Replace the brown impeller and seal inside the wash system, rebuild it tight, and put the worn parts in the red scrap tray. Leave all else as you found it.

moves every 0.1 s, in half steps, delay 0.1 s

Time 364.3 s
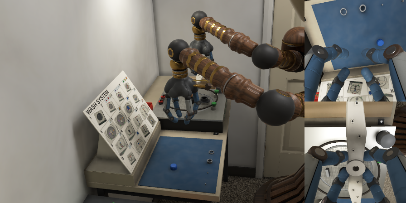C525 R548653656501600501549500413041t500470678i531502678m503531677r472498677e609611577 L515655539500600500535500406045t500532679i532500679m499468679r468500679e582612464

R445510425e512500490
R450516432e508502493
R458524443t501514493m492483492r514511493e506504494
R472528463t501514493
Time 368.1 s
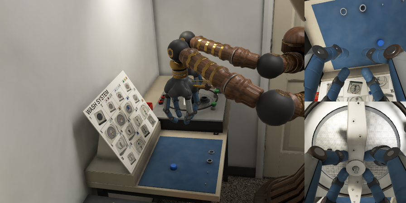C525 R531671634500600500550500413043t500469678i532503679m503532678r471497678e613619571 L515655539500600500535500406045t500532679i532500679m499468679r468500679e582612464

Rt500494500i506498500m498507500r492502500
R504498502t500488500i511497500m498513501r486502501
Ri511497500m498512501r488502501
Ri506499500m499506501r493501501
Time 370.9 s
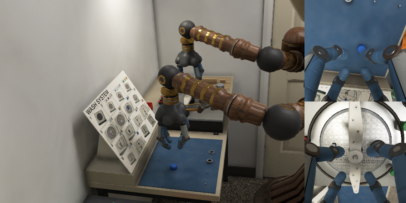C525 R531658634499600500550500413068t500456678i544500678m500544679r456500679e613613573 L504675520501600500564500423041t500531679i530500679m500470679r469500679e585621458

L492556485499482502500e500530491
L498542495499490502500e497522496
L501522498e499516497
hold
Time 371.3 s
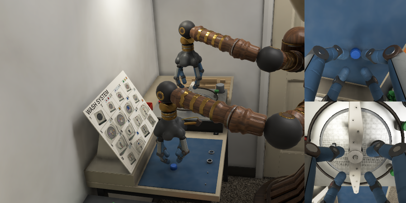C525 R531658634500600500550500413068t500456678i544500678m500544679r456500679e613613573 L501686517500600500572500430041t500531679i530500679m500470679r469500679e585627456

hold
hold
L503512504
L503526504
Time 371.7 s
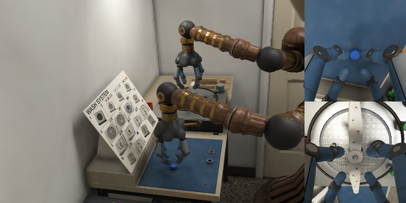C525 R531658634500600500550500413068t500456678i544500678m500544679r456500679e613613573 L501688516500600500572500430041t500531679i530500679m500470679r469500679e585628455

L502532501
L502530501500498500500
L504524502
L504516502
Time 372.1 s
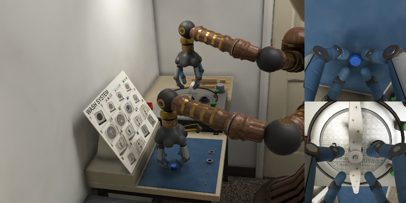C525 R531658634500600500550500413068t500456678i544500678m500544679r456500679e613613573 L501695517500600500572500431041t500531679i530500679m500470679r469500679e585632455

L504508502
hold
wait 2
Lt500495500i495500500m500504500r506500500
hold
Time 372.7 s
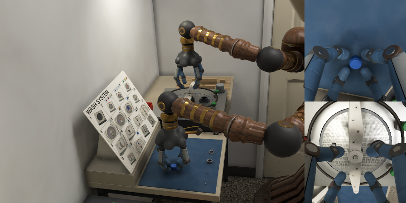C525 R531658634500600500550500413068t500456678i544500678m500544679r456500679e613613573 L502697517500600500572500431041t500531679i530500679m500470679r469500679e585634454

Lt500495500i495500500m500505500r506500499
Lt500495500i495500500m500505500r506500499
Lt500495500i495500500m500505500r506500500
Lt500495500i495500500m500505500r505500500
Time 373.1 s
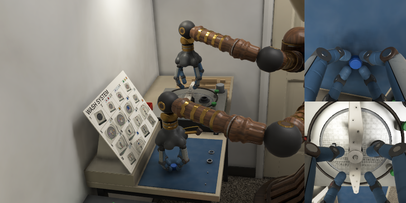C525 R531658634500600500550500413068t500456678i544500678m500544679r456500679e613613573 L502697517500600500572500431031t500525679i526500679m500474679r475500679e585634454

Lt500499500i497500500m500505500r501500500
Lt500495497i493500496m500507496r507500496
Lt500490494i486500492m500514492r514500492
Lt500488493i483500490m500516490r517500490
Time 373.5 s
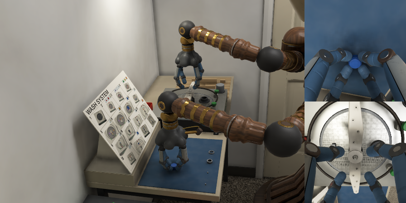C525 R531658634500600500550500413068t500456678i544500678m500544679r456500679e613613573 L502697517500600500572500431025t500522680i523500680m500478680r478500680e585634455

Lt500491495i487500493m500512493r513500493
hold
hold
R516498520 L502476501m501512494e498488504
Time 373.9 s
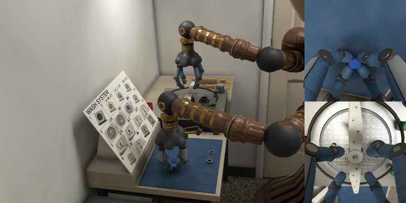C525 R531658634500600500550500413068t500456678i544500678m500544679r456500679e613613573 L502697517500600500572500431023t500521678i521500678m500478678r479500678e585634454

R530496541 L503450504500496500500e499472506
R545496560 L505424507499482502500e495458513
R555496575e487498511 L507406513500468500500e496450516
R565494587e479506514 L507392524500460500500i487501493m501513493r514499493e494440524
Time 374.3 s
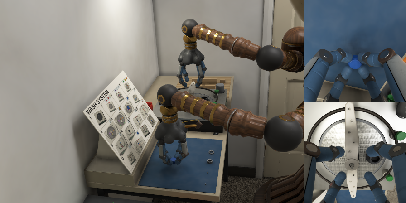C525 R537658641499600500550500413068t500456678i544500678m500544679r456500679e613611574 L502688517500600500576500435023t500521678i521500678m500478678r479500678e585628455

R568496593 L511388538500456500500t500490495i485501492m501515492r516499492e489434533
R572496595 L516394559500454500500t500488494i483501491m501517491r518499490e485434540
R572494595 L522404578500454500500i482501490e482436547
R571494597 L528426597500454500500e479444552
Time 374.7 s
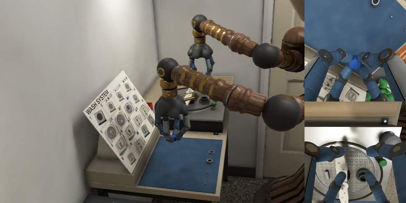C525 R551657661499600499550500413068t500456678i544500678m500544679r456500679e609609578 L504664525499600500593501464022t500521678i521500678m500479678r479500678e584613462

R571496597e459496542 L531448607501454498500e474452557
R572496595e455496546 L532470615501454498500e472460560
R570496594 L531486619500454500500e460486558
R572494595 L535494621500454500500e452504560
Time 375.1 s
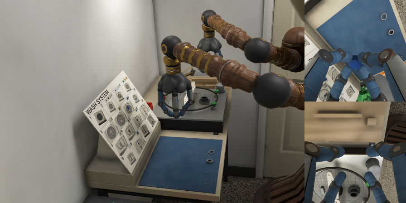C525 R566657682499600499550500413068t500456678i544500678m500544679r456500679e602605587 L510652548500600500600500499022t500520678i521500678m500479678r479500678e580600474

R572494595e461476565 L535498621503454499500e454502564
R567496591e446506571 L535498621502454501500e450512568
R561496585e446512571 L535498621502454501500
R551498570 L532500622503454499500e452512581
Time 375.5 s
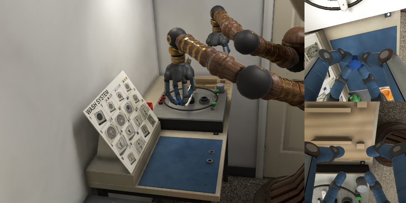C525 R581656702499600499550500413068t500456678i544500678m500544679r456500679e593601601 L517651575500600499594501534022t500520678i521500678m500479678r479500678e570600488

R541496551e470502547 L535498621502454501500e454512589
R523498526e476516528 L535502621502454501500e466498593
R509498509 L533502620502454501500e467504596
L533504615502454501500e466516597
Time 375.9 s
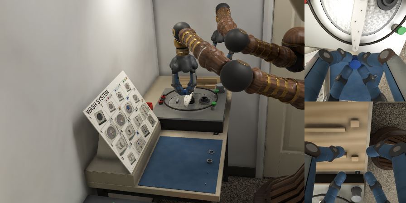C525 R589655713499600499550500413068t500456678i544500678m500544679r456500679e587601611 L524652601500600499576501565022t500520678i521500678m500479678r479500678e561600506

L532510610502456501500
L528516597502462501500
R502500501 L524522579502470501500
L516528551502480501500
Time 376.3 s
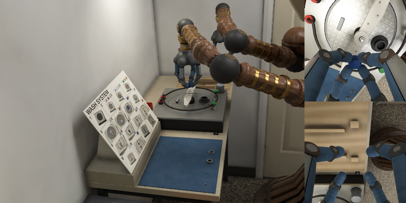C525 R589655714500600500550500413068t500456678i544500678m500544679r456500679e587601611 L529654623500600499554501584022t500520678i521500678m500479678r479500678e556601527

L508530527502490501500e493510521
L504520509502496501500
hold
hold
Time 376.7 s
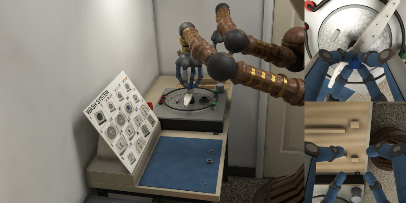C525 R589655714500600500550500413068t500456678i544500678m500544679r456500679e586601611 L532660633500600499542501591022t500520678i521500678m500479678r479500678e555602533

hold
hold
hold
L501498498
R501498498 L502498496
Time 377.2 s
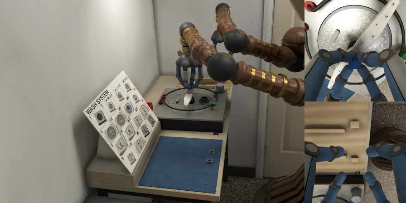C525 R589655714500600500550500413068t500456678i544500678m500544679r456500679e587601611 L532660633500600500542500591022t500520678i521500678m500479678r479500678e555602533

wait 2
R503500499
hold
L502500501
L499504502
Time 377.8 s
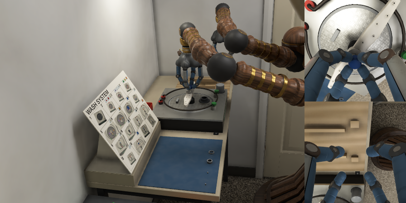C525 R589655714500600500550500413068t500456678i544500678m500544679r456500679e587601611 L532660633500600500542500591022t500520678i521500678m500479678r479500678e555602532

L499506502
L502508501
L503508499i482502490m501518490
L503508499
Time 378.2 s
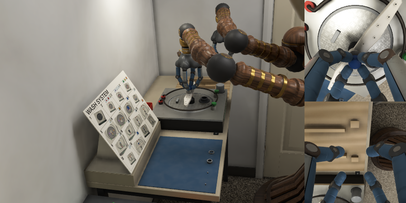C525 R589655714500600500550500413068t500456678i544500678m500544679r456500679e587601611 L531662633500600500542500591022t500520678i521500678m500479678r479500678e555603533

L503510499
L500512500
L500506500
hold
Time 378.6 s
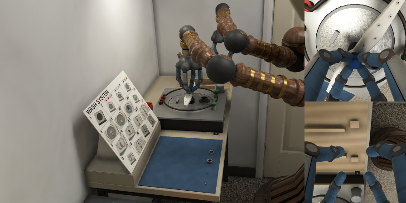C525 R589655713500600500550500413068t500456678i544500678m500544679r456500679e587601611 L531664633500600500542500591022t500520678i521500678m500479678r479500678e554604532

hold
L500502500500512500500t500484491i477502487m501523487r524500486
L500502500500530500500i476502486m501524486r525500485
L502502501500560500500t500483490e492520502
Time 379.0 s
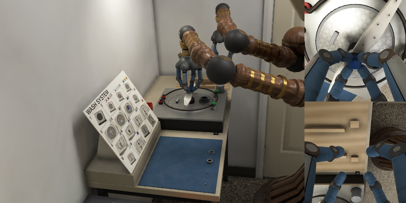C525 R589655713500600500550500413068t500456678i544500678m500544679r456500679e587601611 L531664633500600500549500587022t500520678i521500678m500479678r480500678e554605532

L502502501500584500500
L502502501500596500500
L500502500499598502500e488532505
L502502501499598502500
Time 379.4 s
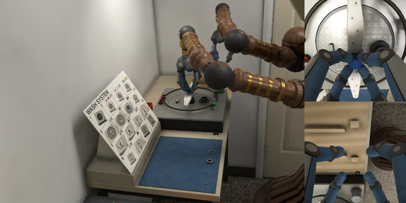C525 R589655713500600500550500413068t500456678i544500678m500544679r456500679e587601611 L531664633500600500591500542022t500520678i521500678m500479678r480500678e552610532

L502502501500598500500e491528504
L502502501500598500500
L502500501500596500500
L502502501500596500500e492524511
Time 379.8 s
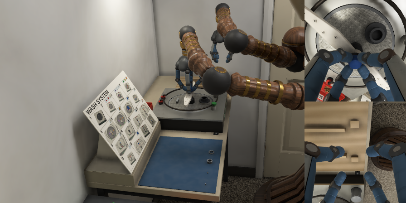C525 R589655713500600500550500413068t500456678i544500678m500544679r456500679e587601611 L531664633500600500598500479022t500520678i521500678m500479678r480500678e550616533

L502502501499598502500
L502500501499598502500
L502500501500598500500e494524508
L502502501500598500500
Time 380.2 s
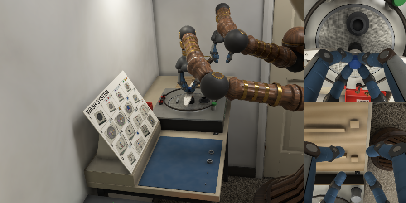C525 R589655713500600500550500413068t500456678i544500678m500544679r456500679e587601611 L531664633500600500550500413022t500520678i521500678m500479678r480500678e548621534

L502500501499596502500e495520509
L502500501499596502500
L502500501500598500500e495520509
L502500501500598500500
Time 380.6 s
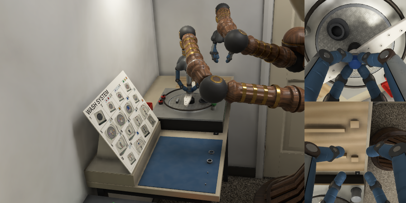C525 R589655714500600500550500413068t500456678i544500678m500544679r456500679e587601611 L531664633500600500479500402022t500520678i521500678m500479678r480500678e547625535

L504500502499596502500e496516512
L504500502499592502500
L503500499500592500500e497516505
L503500499500592500500
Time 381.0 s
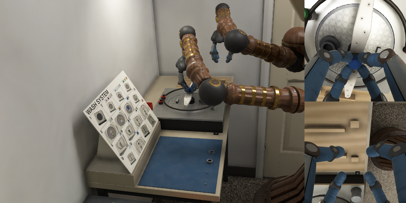C525 R589655713500600500550500413068t500456678i544500678m500544679r456500679e587601611 L531664633500600500419500441022t500520678i521500678m500479678r480500678e547629537

L503500499500592500500e497514505
L503500499500590500500
L503500499500590500500e500500500
L503500499500590500500e504480493
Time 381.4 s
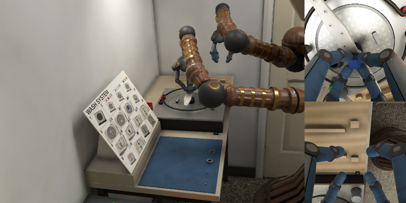C525 R589655714500600500550500413068t500456678i544500678m500544679r456500679e587601611 L531664633500600500400500508022t500520678i521500678m500479678r480500678e546631537

L503500499499590502500
L503500499500590500500e499506502
L502500501500592500500
R503498499 L503500499500590500500
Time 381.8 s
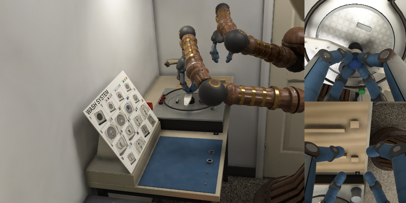C525 R589655714500600500550500413068t500456678i544500678m500544679r456500679e587601611 L531664633500600500428500570022t500520678i521500678m500479678r480500678e546629537

L501500498500560500500e498510504
L501500498500522500500
hold
hold
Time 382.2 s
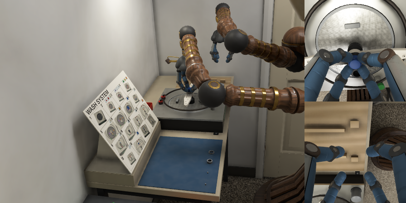C525 R589655713500600500550500413068t500456678i544500678m500544679r456500679e587601611 L531664633500600500458500591022t500520678i521500678m500479678r480500678e546631537

L502500501500498500500t499486492i479501488m501520489r522500488e501494498
L502500501500496500500t500494497i491501496m500509496r509500496e503486495
L503500499500492500500t500501500i501500500m500499500r499500500e502490496
L501500498500490500500t500501500
